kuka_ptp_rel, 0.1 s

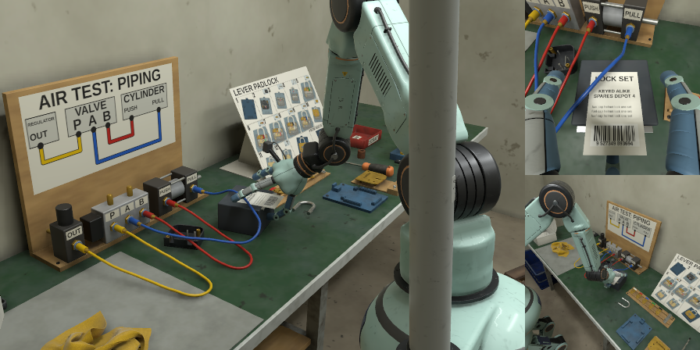R joints 36 37 122 114 43 -39, 478 -188 75, 70 21 -68, -9 -92 -37, 128, tips 0 -82 147, 71 41 147, -45 27 146. Torso joints 280. Base. Camera -247 815 676, 53 -75 -40, -81 -58 2

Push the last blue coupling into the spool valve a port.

PTP_REL {A1 -0.32, A2 0.00, A3 -0.30, A4 0.08, A5 -0.44, A6 0.33}
GRIP(113.5)
SET_middle({middle_x 3.5, middle_y -2.9, middle_z 0.1})
